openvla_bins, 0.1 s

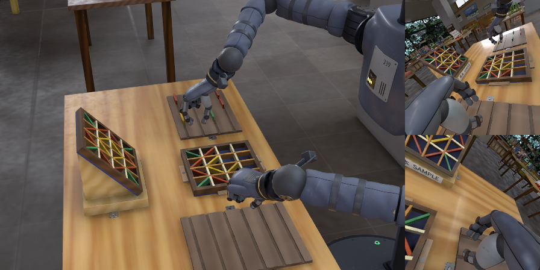R -16 -46 1720, 4 85 53, -100 -1 9, 24, tips 15 27 124, 24 66 125, 6 66 125, -10 40 66, -21 39 60. L 106 154 1338, -3 63 78, 73 55 -41, 24, tips 15 -27 124, 24 -66 125, 6 -66 126, -10 -40 66, -21 -39 60. Base. Camera 929, -3 -85 -53

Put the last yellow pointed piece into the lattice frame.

121 120 142 128 119 122 63 128 128 128 128 128 128 128 128 128 128 128 128 128 128 128 128 128 128 128 128 128 63 128 128 128 128 128 128 128 128 128 128 128 128 128 128 128 128 128 128
